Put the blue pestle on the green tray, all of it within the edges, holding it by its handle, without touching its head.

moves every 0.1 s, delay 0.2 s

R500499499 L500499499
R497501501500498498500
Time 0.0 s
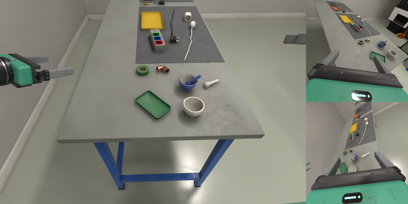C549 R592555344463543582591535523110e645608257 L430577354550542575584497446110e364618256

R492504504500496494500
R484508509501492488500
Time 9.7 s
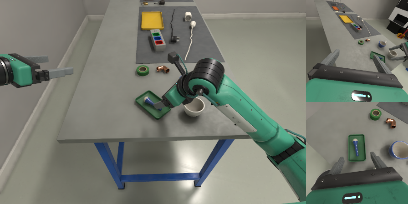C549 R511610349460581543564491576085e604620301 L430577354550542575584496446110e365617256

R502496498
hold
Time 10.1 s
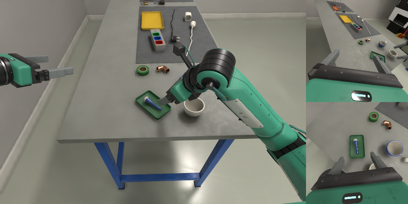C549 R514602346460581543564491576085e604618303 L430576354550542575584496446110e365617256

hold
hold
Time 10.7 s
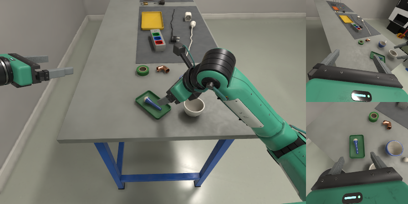C549 R514602346460581543564491576085e604618303 L430576354550542575584497446110e365617256

done
